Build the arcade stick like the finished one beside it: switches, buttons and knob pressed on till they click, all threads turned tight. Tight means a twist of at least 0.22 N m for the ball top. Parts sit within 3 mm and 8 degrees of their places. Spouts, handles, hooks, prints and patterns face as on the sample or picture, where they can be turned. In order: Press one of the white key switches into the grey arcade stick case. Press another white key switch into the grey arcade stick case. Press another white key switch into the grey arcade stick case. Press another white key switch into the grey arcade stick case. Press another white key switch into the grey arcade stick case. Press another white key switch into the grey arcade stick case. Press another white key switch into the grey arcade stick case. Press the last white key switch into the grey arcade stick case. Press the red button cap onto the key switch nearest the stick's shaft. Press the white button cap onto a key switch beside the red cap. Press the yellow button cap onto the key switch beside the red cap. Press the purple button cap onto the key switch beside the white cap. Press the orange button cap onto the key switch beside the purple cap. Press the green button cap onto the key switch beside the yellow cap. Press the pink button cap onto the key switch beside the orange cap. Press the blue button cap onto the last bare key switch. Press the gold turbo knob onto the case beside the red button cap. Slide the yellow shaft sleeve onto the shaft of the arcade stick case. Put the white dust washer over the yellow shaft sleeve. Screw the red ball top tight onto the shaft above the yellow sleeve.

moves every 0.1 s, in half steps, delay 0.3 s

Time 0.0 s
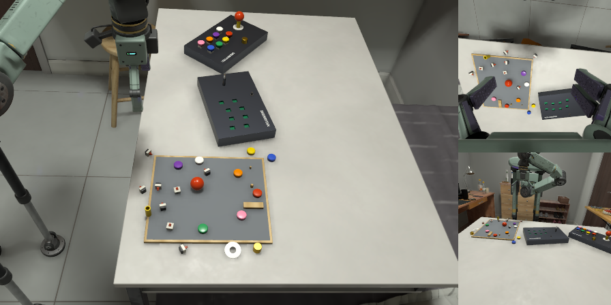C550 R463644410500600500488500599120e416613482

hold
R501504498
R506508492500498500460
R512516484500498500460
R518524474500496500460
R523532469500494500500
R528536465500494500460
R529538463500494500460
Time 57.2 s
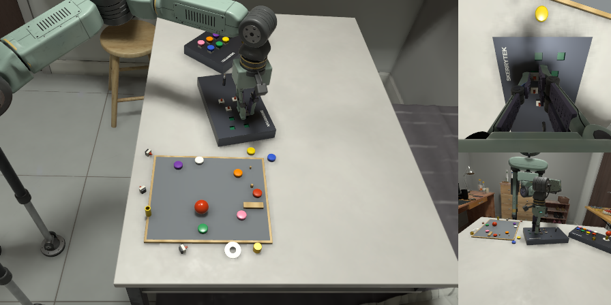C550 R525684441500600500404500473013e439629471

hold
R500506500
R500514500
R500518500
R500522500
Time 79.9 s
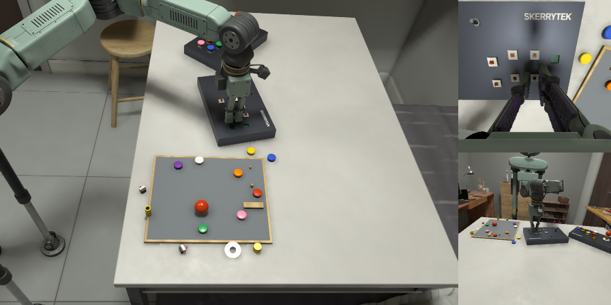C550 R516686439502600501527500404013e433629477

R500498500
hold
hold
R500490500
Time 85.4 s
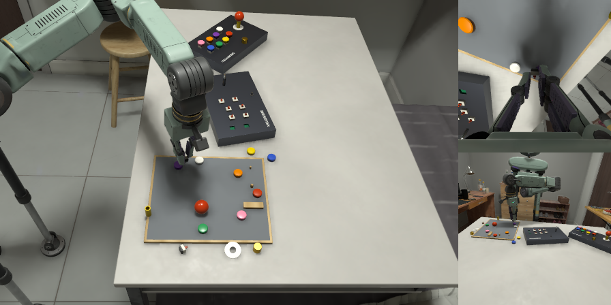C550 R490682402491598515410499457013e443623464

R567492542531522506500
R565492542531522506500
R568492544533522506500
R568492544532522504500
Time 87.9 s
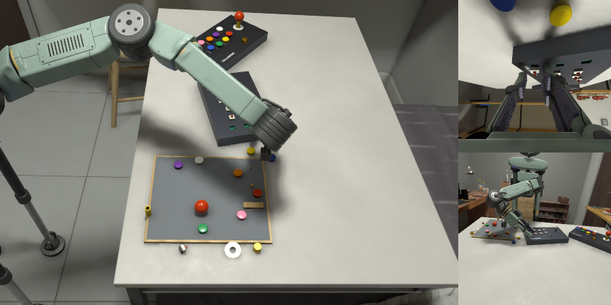C550 R536684432504569573400500505026e458626437

R501500502459500503500
R501500502461500502500
R501500502461500502500
R501500504461500502500
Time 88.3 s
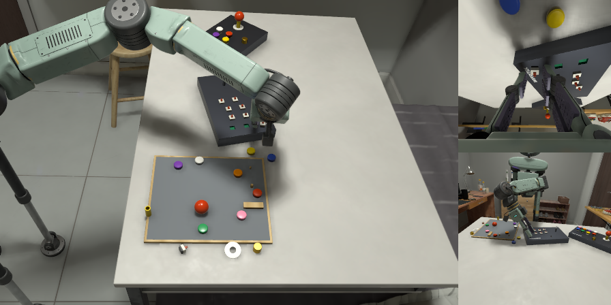C550 R536683432503586550400500505026e455625446

R501502504461500502500
R501502502461500502500
R499500502465500501500
R499500502473500501500
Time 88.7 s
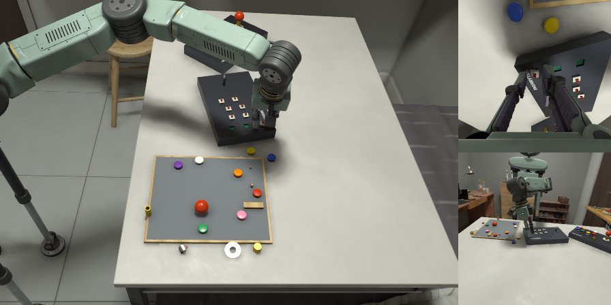C550 R536683433501597525400500506026e452628454

R501502502482500501500
hold
R500500500498500499500
hold
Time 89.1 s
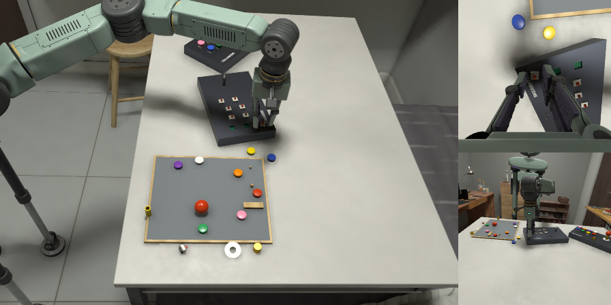C550 R536683433500600502400500505026e450632458

hold
R501506502
R501510502501498502481
hold
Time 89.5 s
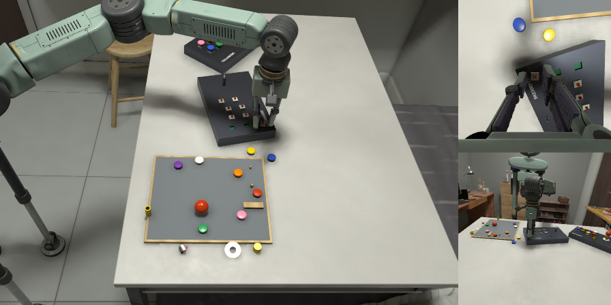C550 R536683433501600500400501506026e449632459

R500504500
hold
hold
hold
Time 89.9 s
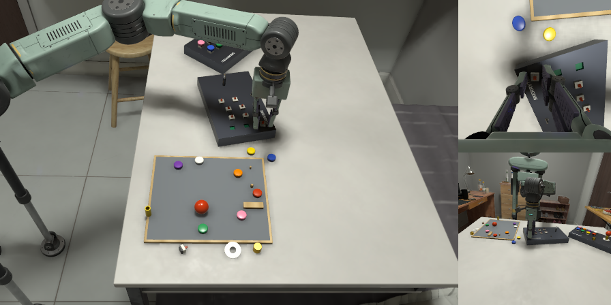C550 R536685433500600500400500505019e450633459

hold
hold
R500494500
R498488499500496500500
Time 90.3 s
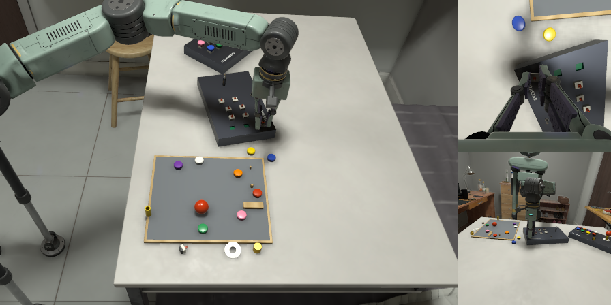C550 R536685433500600500400500505014e450633459

R489482497500490500500
R479480498500484500500
R470484498500476500500
R464490495500470500500
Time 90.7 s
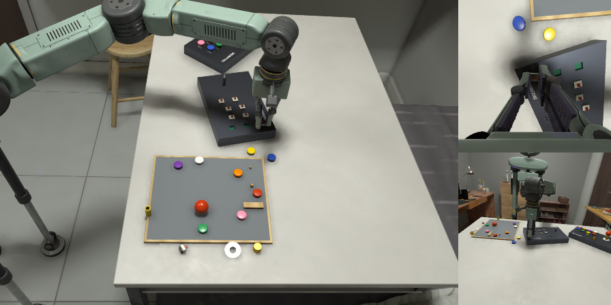C550 R536683433500600500400500503013e449631459

R464496495500470500500
R468500496500474500500
R479504498498482501500
R487506497498488501500
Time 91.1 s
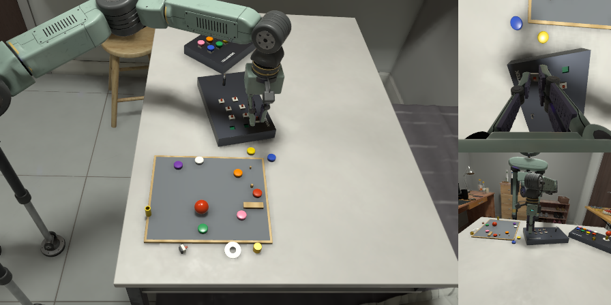C550 R529680432500600501401500485013e444629465

hold
hold
hold
R501510504
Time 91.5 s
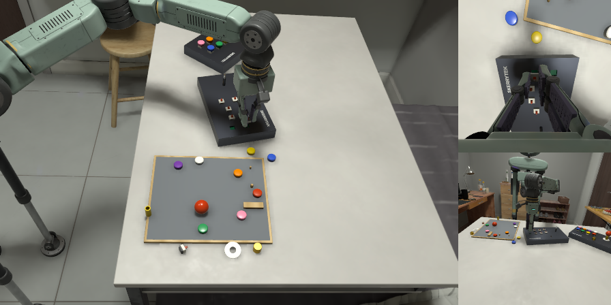C550 R525681432500600500404500473013e442628468

R502518506
R502522506
R501518502
R500512500
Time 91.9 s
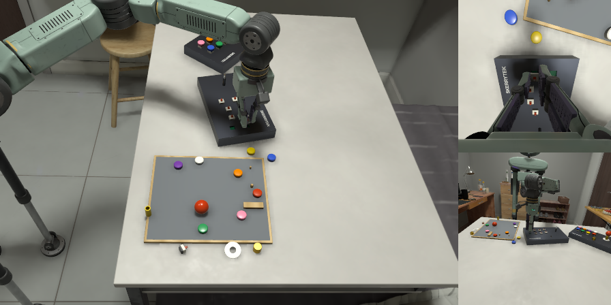C550 R525683433500600500404500473013e442629468

R500504500
hold
hold
R500506500
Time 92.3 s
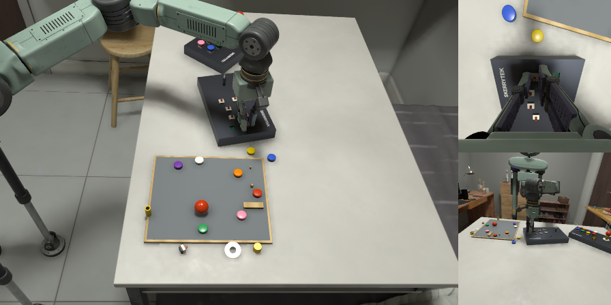C550 R525685433500600500404500473013e442630468

R500512500
R500516500
R500522500
R500528500
R500534500
